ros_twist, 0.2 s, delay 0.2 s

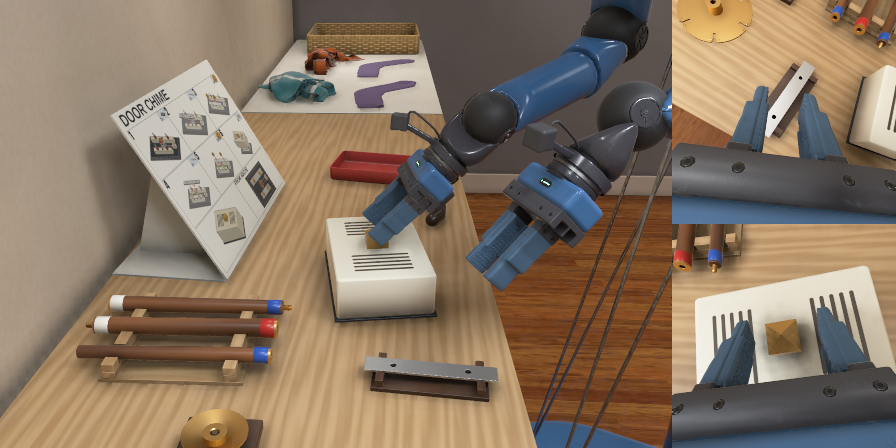R 488 3 100, 71 5 -71, 8 -100 0, 62. L 377 246 159, 68 20 -71, 29 -96 0, 31. Base. Camera 545 879 509, 1 -91 -42, -100 0 -1

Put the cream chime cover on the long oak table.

right_twist: {linear: {x: 0.000, y: 0.001, z: -0.003}, angular: {x: 0.00, y: -0.01, z: -0.02}}
right_gripper: {position: 0.062}
left_twist: {linear: {x: 0.000, y: 0.000, z: 0.000}, angular: {x: 0.00, y: 0.00, z: 0.00}}
left_gripper: {position: 0.031}
cmd_vel: {linear: {x: 0.000, y: 0.000}, angular: {z: 0.00}}
